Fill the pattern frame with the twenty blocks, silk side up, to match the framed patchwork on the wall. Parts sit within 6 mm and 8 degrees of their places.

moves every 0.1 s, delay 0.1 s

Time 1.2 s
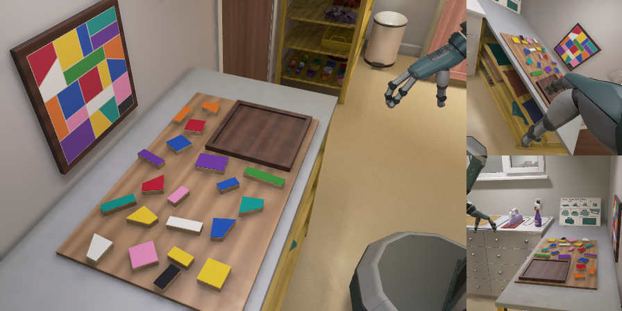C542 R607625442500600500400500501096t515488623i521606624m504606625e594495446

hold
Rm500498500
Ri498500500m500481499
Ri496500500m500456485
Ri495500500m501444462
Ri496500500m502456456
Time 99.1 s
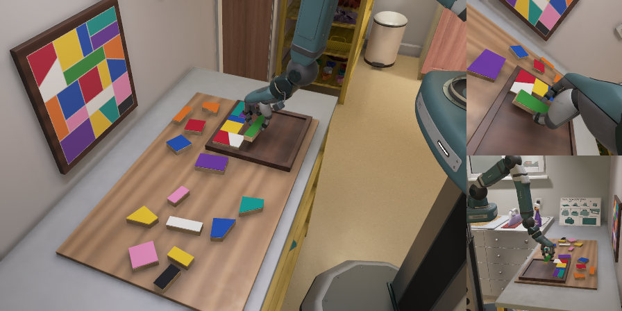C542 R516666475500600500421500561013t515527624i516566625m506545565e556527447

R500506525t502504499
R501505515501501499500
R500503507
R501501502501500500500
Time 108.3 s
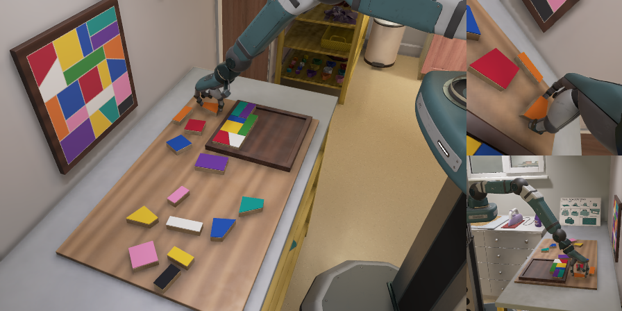C542 R480677514509598520409500541035t515512624i515580625m506543565e550561457

R500501498510488497500
R500500498511487497500
R501501498511488497500
R501501498511489498500
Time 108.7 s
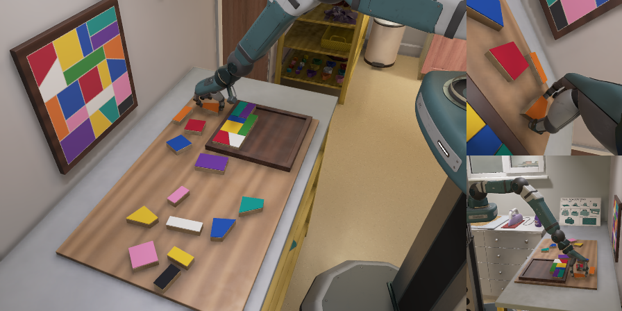C542 R480677514508593535403500524034t515513624i515580625m506543565e549560456

R501501498511489498500
R500501498511490498500
R500501498510491499500
R500501498508494500500
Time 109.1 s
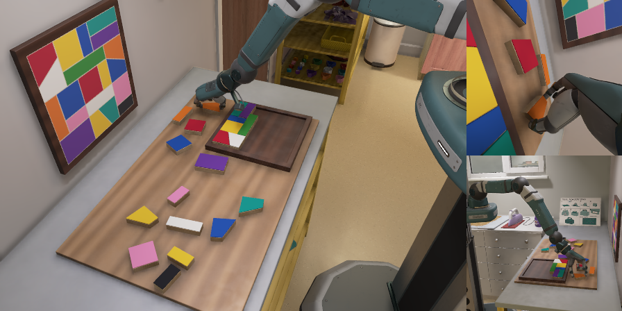C542 R480678514504586551400500507034t515513624i515580625m506543565e549560455

R500500499505496500500t499505500i500495500m500501500
Rt500501500i500498500
Rt500499500i500501500m500499500
Rt500497500i500503500m500499500
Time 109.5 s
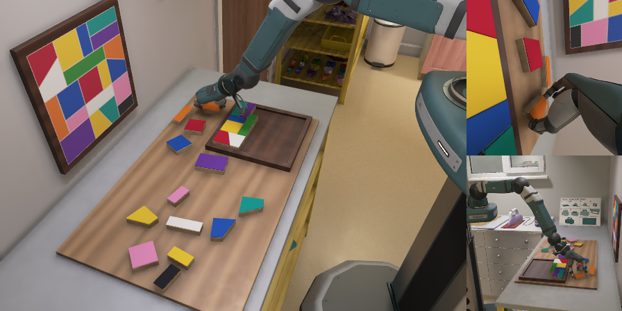C542 R480678514501581559400500501035t515512624i515580625m506544565e548560455

Rt500495500i500505500
Rt500493500i500507500m500500504
Rt500495500m500500506
Rm500500506
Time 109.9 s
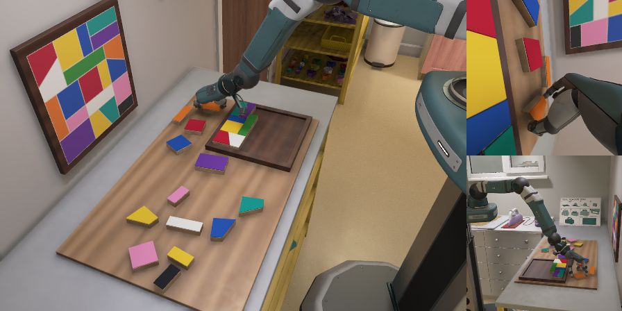C542 R480678514501581559400500501041t515508624i515585625m506543565e548560455

Ri500501500m500501506
hold
Rt500501500
Rm500500501
